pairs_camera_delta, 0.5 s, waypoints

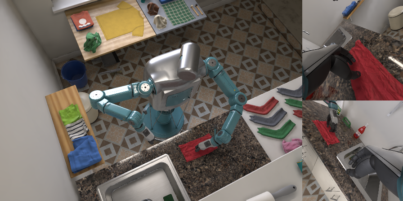R -16 241 1452, -2 40 92, 69 67 -27, 15, tips 15 32 124, 21 62 125, 4 62 125. L 349 329 1598, -3 40 91, 92 -34 18, 35, tips 15 -22 124, 21 -72 125, 4 -72 125. Base. Camera 2539, 3 -40 -92

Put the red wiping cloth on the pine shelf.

R: position x=-1 y=-1 z=+0 rotation rx=+0.3 ry=-0.1 rz=+0.1 grip=-1 thumb thumb_x=+0 thumb_y=+0 thumb_z=+0 index index_x=+0 index_y=-1 index_z=+0 middle middle_x=+0 middle_y=+0 middle_z=+0 | L: position x=-1 y=+11 z=+26 rotation rx=+0.5 ry=+0.2 rz=-0.6 thumb thumb_x=+0 thumb_y=+0 thumb_z=+0 index index_x=+0 index_y=+0 index_z=+0 middle middle_x=+0 middle_y=+0 middle_z=+0 | base forward=+0 left=+0 turn_left=+0.0
